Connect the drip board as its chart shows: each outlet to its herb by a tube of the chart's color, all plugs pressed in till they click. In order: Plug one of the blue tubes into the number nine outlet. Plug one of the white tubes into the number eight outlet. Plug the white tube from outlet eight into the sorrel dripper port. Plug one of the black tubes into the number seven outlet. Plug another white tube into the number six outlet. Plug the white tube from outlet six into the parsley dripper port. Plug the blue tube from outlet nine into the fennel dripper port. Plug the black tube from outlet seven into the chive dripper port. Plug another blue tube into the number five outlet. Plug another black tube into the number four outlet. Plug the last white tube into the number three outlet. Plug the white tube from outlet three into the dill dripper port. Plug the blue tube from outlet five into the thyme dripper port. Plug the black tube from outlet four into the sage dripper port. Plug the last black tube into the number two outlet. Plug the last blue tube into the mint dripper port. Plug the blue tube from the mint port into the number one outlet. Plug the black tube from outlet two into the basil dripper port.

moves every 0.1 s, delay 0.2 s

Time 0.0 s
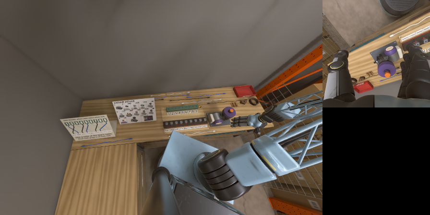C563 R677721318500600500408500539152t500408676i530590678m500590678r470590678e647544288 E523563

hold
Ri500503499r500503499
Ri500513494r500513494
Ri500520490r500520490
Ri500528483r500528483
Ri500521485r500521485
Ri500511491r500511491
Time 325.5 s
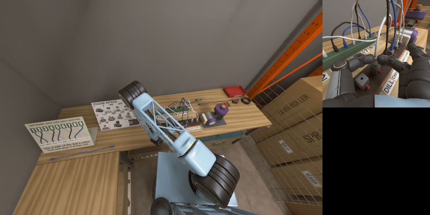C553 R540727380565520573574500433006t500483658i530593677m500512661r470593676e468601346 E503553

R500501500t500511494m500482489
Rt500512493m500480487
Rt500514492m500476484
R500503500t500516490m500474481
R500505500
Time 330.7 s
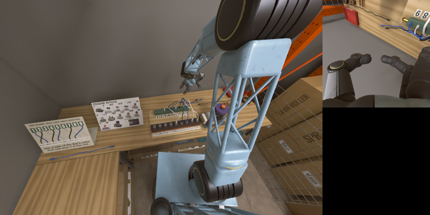C553 R578652432545576547419557485024t500475658i530622659m500522660r470625656e548515316 E503553

R541539534505526520500
R537547532504526519500
R533555527504525518500
R529559523503525516500
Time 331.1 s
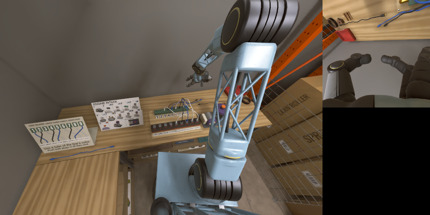C553 R596665447536585538407529524024t500475658i530622659m500522660r470625656e561526333 E503553

R526562521502524515500
R524563521501523514500
R524562520501521512500
R523561519501519511500
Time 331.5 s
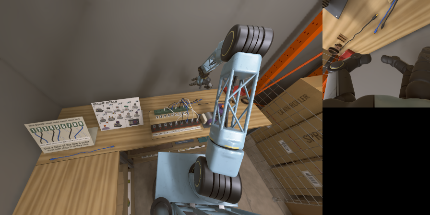C553 R609690458528592529419506559024t500475658i530622659m500522660r470625656e576544352 E503553

R519560517501517509500
R516560514500515507500e524555523
R510554510500510505500
R505545505
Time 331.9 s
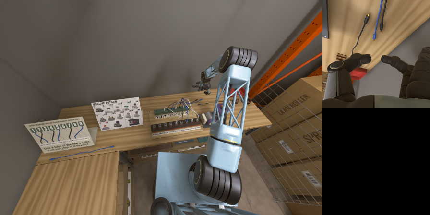C553 R619716466521595522440495580024t500475658i530622659m500522660r470625656e588568366 E503553

R500534501
R497526499
R498517499500500500500
R499508499
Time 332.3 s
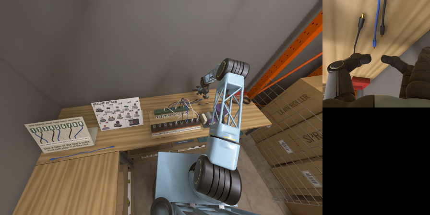C553 R622733468520596521445493583024t500475658i530622659m500522660r470625656e594585372 E503553

hold
R499500499
hold
hold
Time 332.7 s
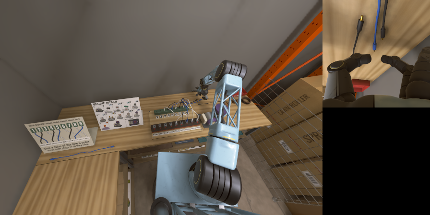C553 R621736468520596520446493584024t500475658i530622659m500522660r470625656e593588373 E503553

R500502500
R500513500
R501525500501501500500
R501531500
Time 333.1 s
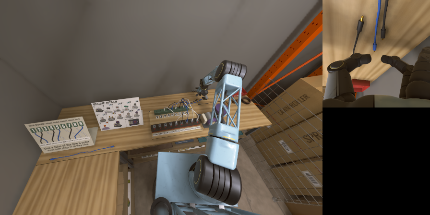C553 R621737468520596520445493584024t500475658i530622659m500522660r470625656e593588373 E503553

R500529499
R500523499
R500515500
R500507500
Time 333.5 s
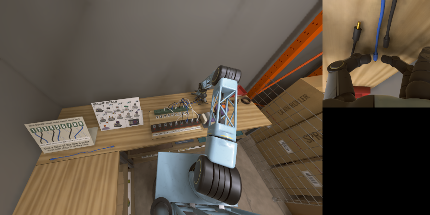C553 R621750468520596521446493584024t500475658i530622659m500522660r470625656e593597376 E503553

hold
Rt500500501
hold
Rt500501501i500502498m500498500
Rt500504501m500495500
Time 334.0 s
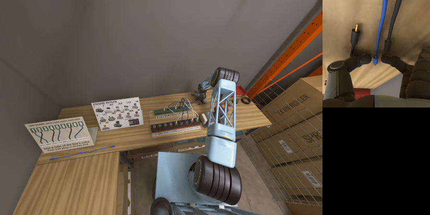C553 R622752468520596521446493584023t500476657i530622659m500522660r470625656e593600377 E503553

Rm500495500
Rt500504501i500503497m500495500
Rt500503501m500495500
Rt500503501m500495500
Rm500495500
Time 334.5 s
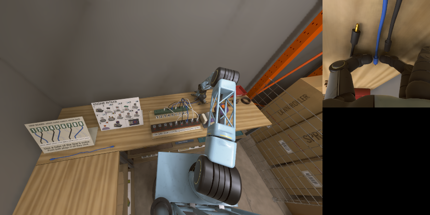C553 R622752468520596521446493584015t500479657i530621660m500518660r470625656e593600377 E503553

Rt500503500m500495500
Rt500501499m500495497r500499501
Rt500507495i500501499m500487491r500494505
Rt500513492i500497503m500478485r500493506
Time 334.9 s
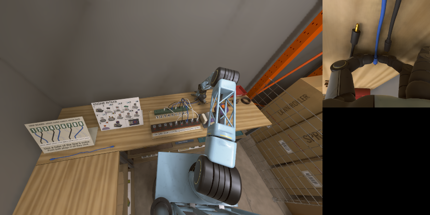C553 R622752468520596521446493584008t500481658i530621661m500513661r470625656e593600377 E503553

R500502499t500514492i500493505m500477485r500493506
Rt500515492i500492506m500476485r500492506
Ri500492506m500476484r500492506
Rt500516491i500492506r500492506
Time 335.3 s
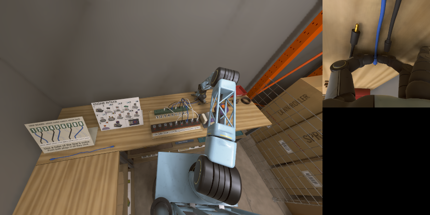C553 R622752468520596521446493584006t500482657i530618663m500512659r470619662e593600377 E503553

Rr500492505
Ri500492506m500475483r500492505
Rr500492505
Ri500493505r500492504
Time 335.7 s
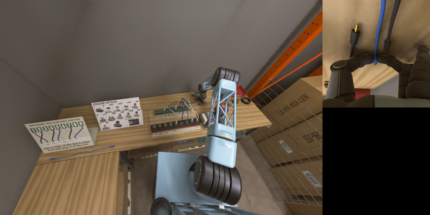C553 R622752468519596522446492584006t500483657i530615665m500512660r470608670e594600377 E503553

hold
hold
Rr500496502
hold
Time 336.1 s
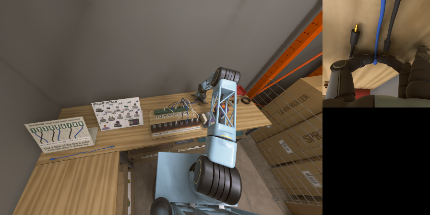C553 R621752468519596522446491584006t500483657i530614666m500512660r470598675e594600376 E503553

R500500500
R500498500
R500493500
R500488499
R500481500t500514492m500477485r500499500
R500478500t500511494i500497502m500482489r500497501
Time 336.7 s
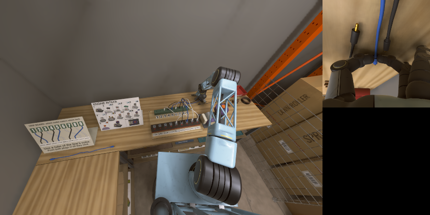C553 R621751468519596522446492584006t500483657i530611668m500512660r470595676e594598376 E503553

R500485500t500507496i500497502m500487492r500496501
Ri500498501m500488493r500498501
R500500500r500501500
Ri500501499
